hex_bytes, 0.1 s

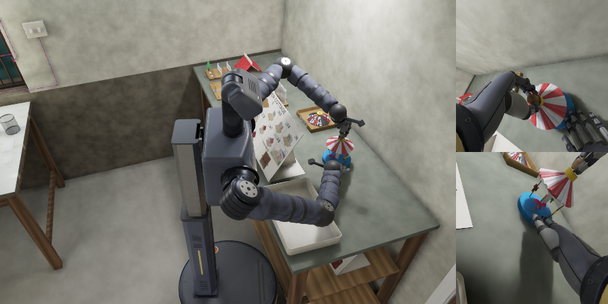R 460 1270 1165, 3 100 4, 54 -5 84, 30, tips 55 104 74, 27 144 97, 5 154 102, -18 145 97, -40 123 85. L 513 1107 1305, 0 100 1, -60 0 -80, 17, tips 16 -31 124, 24 -62 125, 6 -65 125, -9 -40 58, -21 -41 52. Base. Camera 1273, -2 68 74, 100 3 0

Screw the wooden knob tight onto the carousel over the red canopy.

800800800800800800D9A8008008008008008008008008008008008008008008007FD8047FC7F6806A6CF887FD7F47F9800800800800800800800800800800800800800800800
